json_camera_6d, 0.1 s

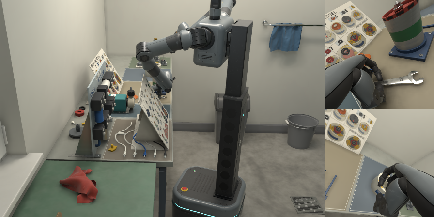R 50 -413 2690, -1 91 41, -93 -16 33, 7, tips 17 30 108, 25 63 109, 6 44 75, -13 40 67. L -54 -64 2428, -1 86 52, 83 29 -47, 1, tips 17 -32 108, 25 -55 110, 6 -44 69, -13 -41 62. Base. Camera 949, 1 -91 -41
{"right": {"position": [0.050, -0.413, 2.690], "rotation": [-0.371, 0.379, -0.848, -0.928, -0.161, 0.335], "gripper": 0.007, "thumb": [0.017, 0.030, 0.108], "index": [0.025, 0.063, 0.109], "middle": [0.006, 0.044, 0.075], "ring": [-0.013, 0.040, 0.067]}, "left": {"position": [-0.054, -0.064, 2.428], "rotation": [0.556, -0.423, 0.715, 0.831, 0.294, -0.472], "gripper": 0.001, "thumb": [0.017, -0.032, 0.108], "index": [0.025, -0.055, 0.110], "middle": [0.006, -0.044, 0.069], "ring": [-0.013, -0.041, 0.062]}, "base": [0.000, 0.000, 0.000]}

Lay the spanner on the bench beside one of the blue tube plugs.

{"right": {"position": [0.050, -0.413, 2.690], "rotation": [-0.373, 0.379, -0.847, -0.928, -0.162, 0.336], "gripper": 0.007, "thumb": [0.017, 0.030, 0.108], "index": [0.025, 0.063, 0.109], "middle": [0.006, 0.044, 0.075], "ring": [-0.013, 0.040, 0.066]}, "left": {"position": [-0.055, -0.059, 2.429], "rotation": [0.556, -0.424, 0.715, 0.831, 0.294, -0.473], "gripper": 0.000, "thumb": [0.018, -0.037, 0.106], "index": [0.025, -0.050, 0.107], "middle": [0.006, -0.044, 0.068], "ring": [-0.013, -0.041, 0.062]}, "base": [0.000, 0.000, 0.000]}
